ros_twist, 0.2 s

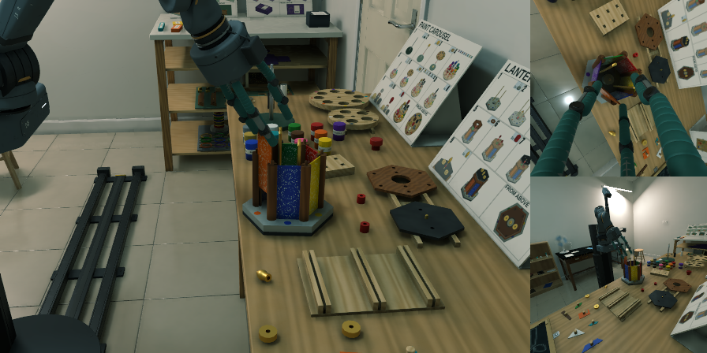R 665 -243 1022, 48 19 -85, 79 33 52, 63. Base. Camera 561 -1157 1360, 9 90 -43, 99 -10 0

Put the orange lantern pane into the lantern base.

twist: {linear: {x: 0.002, y: 0.002, z: -0.088}, angular: {x: 0.00, y: 0.00, z: 0.00}}
gripper: {position: 0.056}
cmd_vel: {linear: {x: 0.000, y: 0.000}, angular: {z: 0.00}}
